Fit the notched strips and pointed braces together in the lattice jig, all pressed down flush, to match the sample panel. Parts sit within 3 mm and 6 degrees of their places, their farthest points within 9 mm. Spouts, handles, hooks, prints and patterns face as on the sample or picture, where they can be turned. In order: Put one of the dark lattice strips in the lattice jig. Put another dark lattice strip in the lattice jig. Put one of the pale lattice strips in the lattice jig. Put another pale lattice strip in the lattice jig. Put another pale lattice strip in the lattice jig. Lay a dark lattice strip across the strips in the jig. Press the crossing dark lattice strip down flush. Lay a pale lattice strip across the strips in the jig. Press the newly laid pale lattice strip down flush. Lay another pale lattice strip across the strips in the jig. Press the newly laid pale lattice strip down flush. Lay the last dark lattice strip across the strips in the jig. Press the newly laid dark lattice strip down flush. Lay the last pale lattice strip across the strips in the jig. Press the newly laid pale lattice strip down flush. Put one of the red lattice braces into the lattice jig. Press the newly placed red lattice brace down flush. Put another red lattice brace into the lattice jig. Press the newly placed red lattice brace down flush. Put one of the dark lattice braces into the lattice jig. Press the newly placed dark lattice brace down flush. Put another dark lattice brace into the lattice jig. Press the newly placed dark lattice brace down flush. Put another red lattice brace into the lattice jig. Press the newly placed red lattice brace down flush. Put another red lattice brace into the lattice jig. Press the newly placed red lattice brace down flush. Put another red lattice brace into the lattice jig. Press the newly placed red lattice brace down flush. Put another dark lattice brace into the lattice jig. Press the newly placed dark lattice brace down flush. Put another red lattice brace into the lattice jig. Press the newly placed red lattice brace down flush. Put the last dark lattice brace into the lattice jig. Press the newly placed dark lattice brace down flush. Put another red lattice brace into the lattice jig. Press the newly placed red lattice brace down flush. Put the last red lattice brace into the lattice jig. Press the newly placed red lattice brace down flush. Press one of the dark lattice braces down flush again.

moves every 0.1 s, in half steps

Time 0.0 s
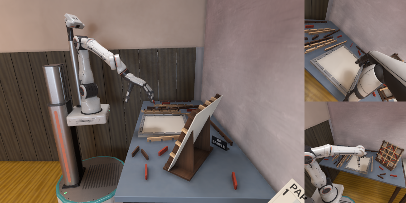C516 R472580529499600500599501512136t521485675i530648677m506649678r482650673l460647646e368484586

R500502500
hold
Ri501500500m501500500r500485502l500497502
Ri503500500m502500500r501441491l502469509
Ri503500500m503500500r502417458l509424494
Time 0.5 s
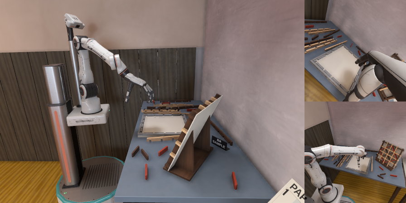C516 R472580529499600500599501512136t521485675i532648677m507649678r483606670l462625654e368484586

Rr503431425l510415454
Rr502470435l506447436
Rr501495467l501487452
Rr501500492l500501479
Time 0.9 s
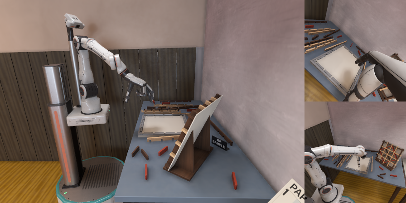C516 R472580529499600500599501512136t521484675i533648677m509649678r485557596l469555591e368484586

Rr501500497
Rl501500497 B504502497
Rr500500499l501501498 B515508488
B529515477
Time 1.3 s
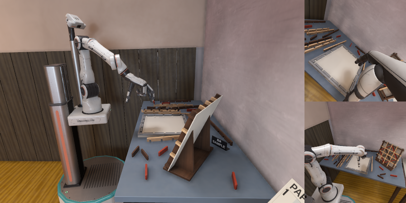C516 R473580528499600500599501511136t521484675i533648677m509649678r486557594l470555586e370484587

B541521468
B547524464
B547524464
B542521468
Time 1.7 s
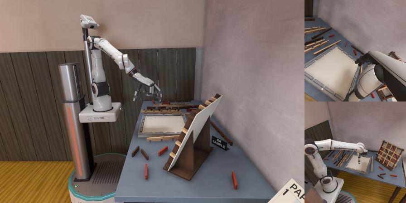C516 R487580528499600500600501499136t521484675i533648677m509649678r486557594l470556585e389484597

Ri501500500 B531516475
B517509485
hold
hold
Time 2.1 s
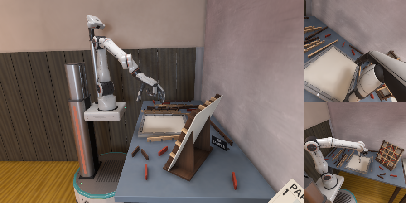C516 R491580527499600500600501496136t521484675i534648677m509649678r486557594l470556585e398484601

hold
hold
hold
R518502527500510500500t500505501i500492501m500494500
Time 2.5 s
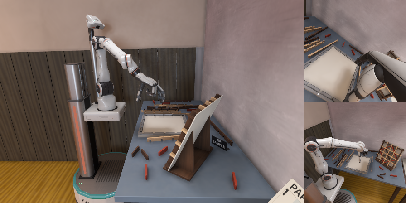C516 R491580528499600500600501495136t521484675i534648677m509649678r486557594l470556585e397484601

R538502553501520498500t500511501i500486501m500489500
R548500569499524498500t500511501i500487500m500488500
R549502571499524498500t500512500i500489500m500488500
R547502571501524498500t500512500i500488500m500488500
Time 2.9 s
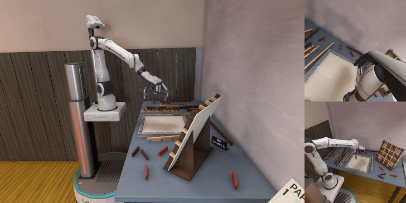C516 R501580542500600500597500477111t522500677i534630678m509633678r486557594l470556585e391484605

R545502566501522498500t500512500i500488500m500488500
R544500561501522498500t500513500i500488500m500488500
R542500561501522498500t500512500i500488500m500488500
R540500558501520498500t500511500i500488500m500488500
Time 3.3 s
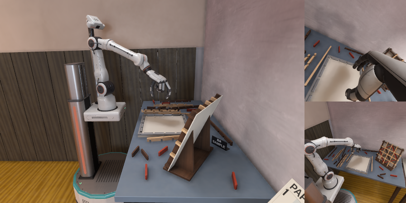C516 R511580555500600499592500461079t522515677i534614678m509617678r486557594l470556585e388484604

R540502558501520496500t500510500i500488500m500488500
R542502559501522498500t500510500i500488500m500488500
R543502563501522498500t500509500i500488500m500488500
R548502567499524498500t500509500i500488500m500488500
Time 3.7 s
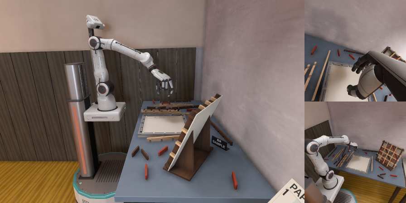C516 R520580568501600499585499447051t522527677i534598678m509602678r486557594l470556585e391484601

R553502574499528498500t500510500i500487500m500488500
R559502582501530498500t500510500i500493500m500488500
R563502589501532498500t500511500i500494500m500494500
R565504590499532498500t500511500m500495500
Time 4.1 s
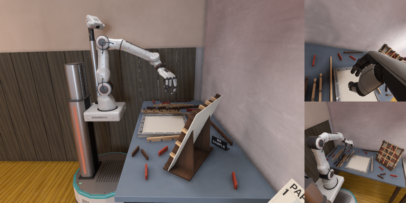C516 R533580587502600497570496428027t522540677i534587678m509589678r486557594l470556585e405484599

R565504590499532498500t500502499i500497499m500498499l500500499
R563504589500532500500t501512496i499492497m500491497r500501497l500500497
R565504592500532500500t500503500i500499500m500498500r499500500l500500499
R565502590500532500500t500507499i499498500m500498499r500500499
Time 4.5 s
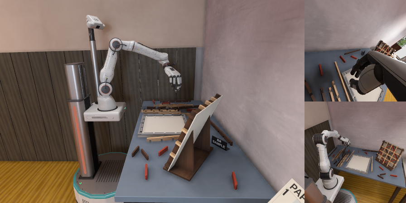C516 R547580606502600495550494413014t522548675i534583677m509584677r486557593l469556584e426488606

R566502588500532500500t501516495i499493498m500494497r500500497l501501497
R564502585500530500500t499499501i500502501m500501501r500500501l501500501
R559504580501528498500t500502500i500499500m500499500r500501500l501500500
R551504572501524498500t499490504i501507502m500505503r500500503l500500502
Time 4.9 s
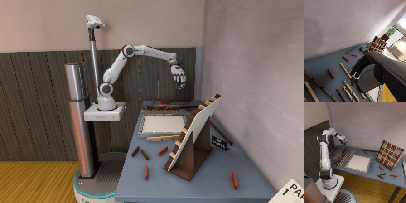C516 R561580624502600493528493404008t522553675i533581677m509582676r486557592l470556583e448501619

R547502564500522500500l500500501
R537512549500518500500
R525526531502512501500
R515524514502506501500t500499500
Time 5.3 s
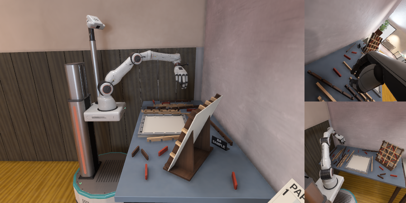C516 R568583635501600492516492402016t521548677i534586678m509585678r486557594l470556584e462516628

R506510502
hold
hold
hold
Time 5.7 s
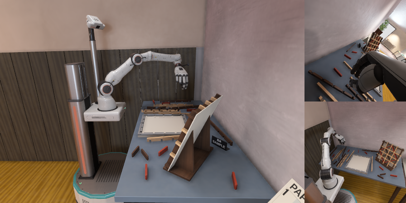C516 R568584635501600492516492402017t521548677i534586678m509585678r486557594l470556584e463518628

hold
hold
R497502497
hold
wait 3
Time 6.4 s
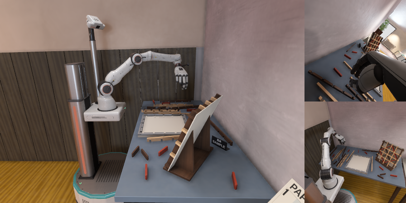C516 R568584634501600493516493402017t521548677i534586678m509585678r486557594l470556584e463517628

R499510498e498508499
R499524498e498522499
R498538499e500536500
R498546499e500540500
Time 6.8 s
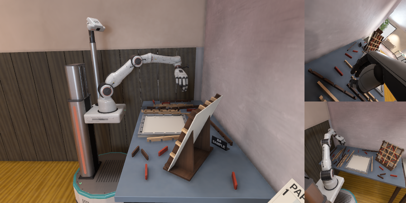C516 R568590634501600493516493402017t521548677i534586678m509585678r486557594l470556584e463522628

R498550499e500540500
R499546498e498538499
R499540498e498538499
R498538499e498540499
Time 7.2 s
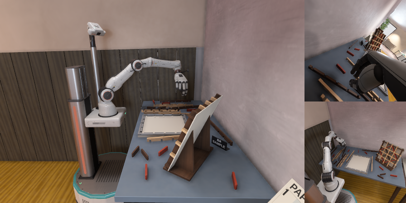C516 R568599634501600493516493402017t521548677i534586678m509585678r486557594l470556584e463530628

R498540499e500540500
R500542500e500540500
R501536498e500538500
R499536498e498538499
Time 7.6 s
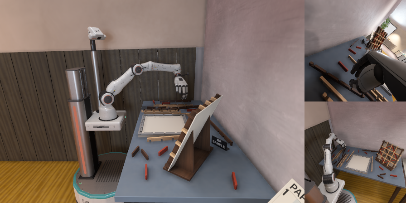C516 R568608634501600493516493402017t521548677i534586678m509585678r486557594l470556584e463539628

R498540499e498540499
R498542499e500540500
R498540499e500540500
R499534498e498538499
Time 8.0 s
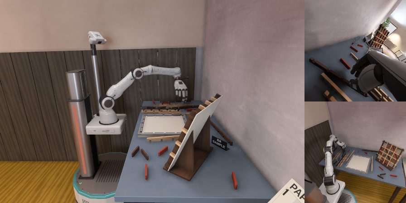C516 R568617634501600493516493402017t521548677i534586678m509585678r486557594l470556584e463548628

R498522499e498534499
R498508499
hold
hold
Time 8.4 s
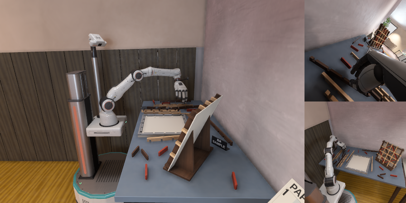C516 R568618634501600493516493402017t521548677i534586678m509585678r486557594l470556584e462552628

hold
hold
R498524499
R500544500
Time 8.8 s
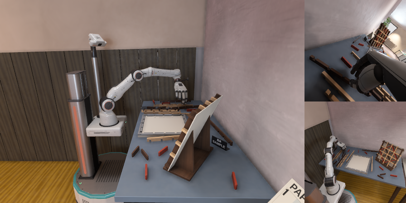C516 R568621634501600493516493402017t521548677i534586678m509585678r486557594l470556584e463552628

R500548500
R498534499
R498528499
R501524498
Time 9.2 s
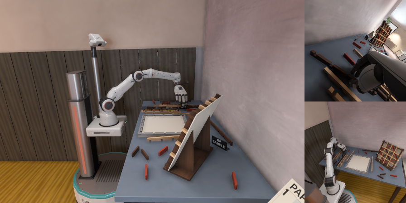C516 R568629634501600493516493402017t521548677i534586678m509585678r486557594l470556584e463553629

R499522498
R498518499501500498500
hold
R498506499
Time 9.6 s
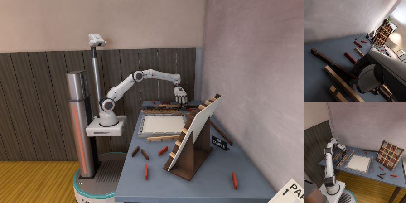C516 R568631634502600493516493402016t521549676i534586678m509585678r486557594l470556584e463553629

hold
Rt501498501
R499504498
R499498498
R499490498
R498490499
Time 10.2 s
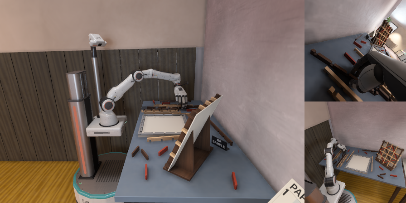C516 R568630634501600493516493402017t522547677i534586678m509585678r486557594l470556584e463553628

R498496499
hold
Rt500500499
Rt500504500i500497500m500497500
Rt500506500i500495500m500495500
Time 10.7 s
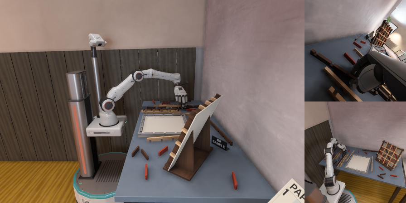C516 R568630634501600493516493402014t522549677i534584678m509584678r486557594l470556584e463553628

Ri500495500m500495500
Rt500506500i500494500m500494500
Rt500501500i500494500m500499500
Rt500506498i499497499m500497498r500500499
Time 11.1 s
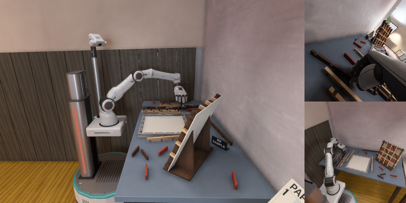C516 R568629634501600493516493402008t522551678i534579679m509580679r486557594l470556584e463553628

Rt501517494i498494497m500493496r500500496l500500497
Rt502528489i497490495m499489494l501500496
R498496499t503528489i497488495m499488494r500500496l501501496
R499470498i497486495m499487494r500500496l501501496
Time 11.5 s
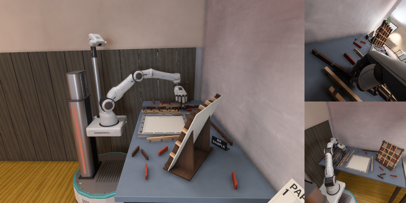C516 R568629634501600493516493402004t522554676i533580678m509580678r486557589l470556580e463553628

R496444493500496500500r500500496
R483448469500488500500r500501496l501501497
R470472442500478500500r500501496l500501497
R458488425500472500500
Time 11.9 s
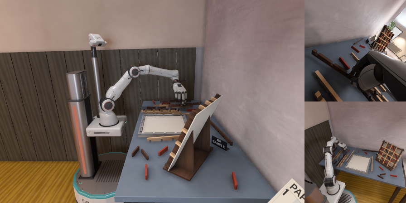C516 R564620626502600493528493404004t522554676i533580678m509579678r486558584l470558576e456543623

R451494421500470500500r499501496l500501497
R445498417500468500500
R441500412501466498500
R435500410501466498500r500502498l500501498
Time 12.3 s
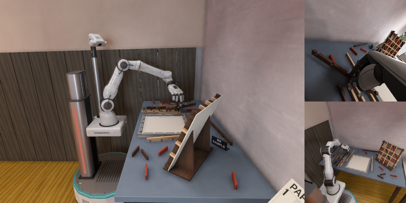C516 R552620608504600494551493414004t522554676i533580678m509579678r486558581l469559574e437527611

R432500414498466499500
R431500416498466499500
R431500417500468500500
R428500419500470500500
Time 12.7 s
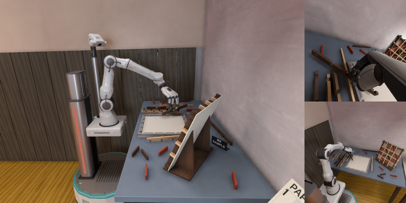C516 R537620590505600495571493430004t522554676i533580678m509579678r486560580l469560572e415519601

R425500418498470499500
R429500425498470499500
R432500430498472499500
R436500435500476500500
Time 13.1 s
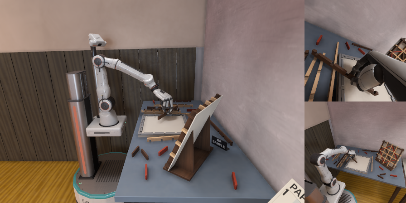C516 R522620574506600496585493448004t522554676i533580678m509579678r486560580l469560572e394518599

R441500443499480502500
R451500452499482502500
R455502459499482502500
R455502459498484501500
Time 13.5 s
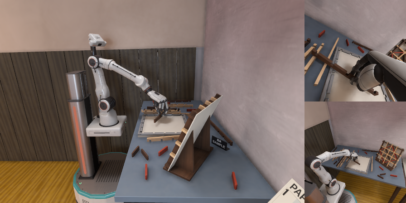C516 R511619564506600497592494460004t522554676i533580678m509579678r486560580l469560572e384519603

R455502459498486501500
R456502462500486500500
R456502462500484500500
R453502460499482502500
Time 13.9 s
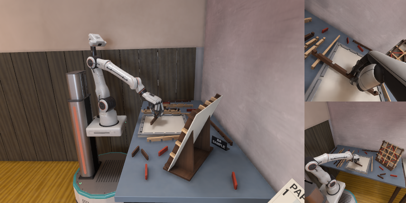C516 R502619556507600498595493471004t522554676i533580678m509579678r486560580l469560572e380521609

R449502458499482502500
R445502456499482502500
R440502453499480502500
R432502445499478502500
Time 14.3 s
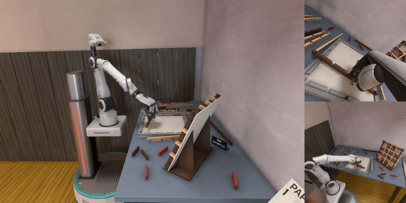C516 R489619546507600499599493485004t522554676i533580678m509579678r486560580l469560572e382521615

R437506448499480502500
R449512459499484502500
R467514477501488504500
R486510492
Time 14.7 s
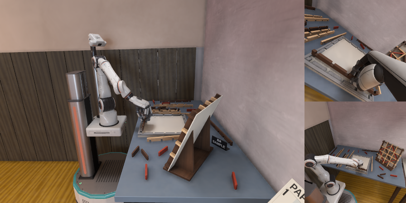C516 R480620539507600500600493495004t522554676i533580678m509579678r486560580l469560572e388520615

hold
R500502500499500502500
hold
R500506500
